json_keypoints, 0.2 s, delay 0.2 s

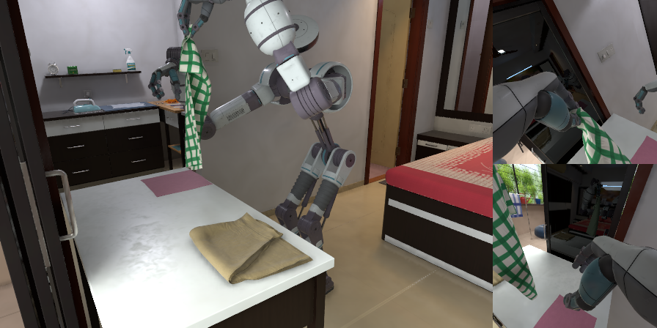R 764 -71 1246, 6 50 -86, 95 23 20, 62, tips 21 17 153, 30 99 155, 6 100 154. L 771 203 1483, 33 -27 -90, -83 38 -42, 0, tips 20 -49 154, 30 -66 156, 8 -62 155. Base. Camera 1290 1363 1394, -51 -81 -30, -84 54 -3
{"right": {"points": [756.4, -131.5, 1349.5, 724.4, -80.4, 1237.8, 802.9, -61.5, 1254.5], "thumb": [21.0, 16.7, 153.3], "index": [30.2, 99.5, 154.6], "middle": [5.7, 99.6, 154.3]}, "left": {"points": [730.7, 234.8, 1591.4, 762.6, 206.8, 1478.7, 779.1, 199.2, 1487.1], "thumb": [19.8, -48.6, 153.9], "index": [30.0, -65.5, 155.7], "middle": [7.6, -61.8, 154.7]}, "base": [0.0, 0.0, 0.000]}

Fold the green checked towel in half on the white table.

{"right": {"points": [768.0, -142.5, 1325.8, 727.3, -83.6, 1220.7, 807.3, -61.9, 1235.6], "thumb": [21.0, 15.4, 153.3], "index": [30.1, 99.7, 154.6], "middle": [5.7, 100.2, 154.3]}, "left": {"points": [734.2, 223.7, 1597.5, 762.1, 206.5, 1481.7, 776.8, 194.9, 1488.7], "thumb": [25.6, -86.9, 135.8], "index": [28.0, -38.5, 142.8], "middle": [7.0, -49.9, 148.0]}, "base": [0.1, 0.0, 0.000]}
